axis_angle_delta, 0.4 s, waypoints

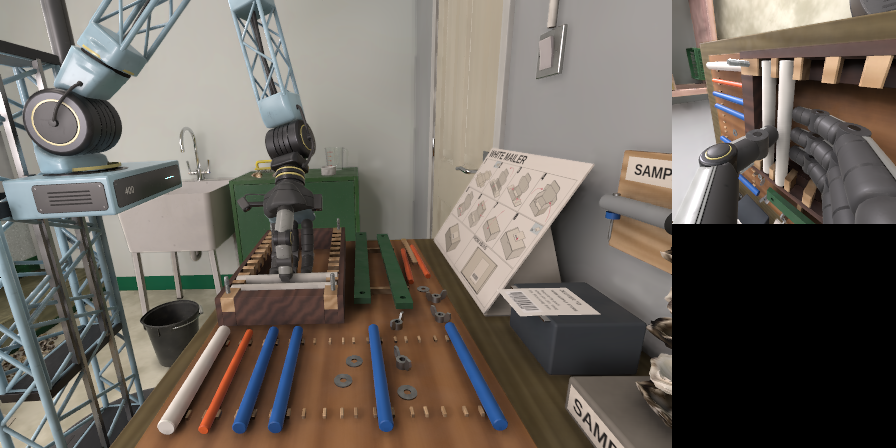R 520 -221 70, -4 -59 -81, 6 80 -59, 15, tips 0 -20 176, 30 19 178, 0 18 178, -30 18 178. Camera 595 -820 322, 3 96 -27, 100 -4 -5

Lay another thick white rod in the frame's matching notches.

position: 0.0 0.0 -0.3; rotation: 0.50 -0.85 -0.19 0.1; gripper: 1.8; thumb: 0.0 -0.2 0.0; index: 0.0 0.2 0.0; middle: 0.0 0.2 0.0; ring: 0.0 0.2 0.0
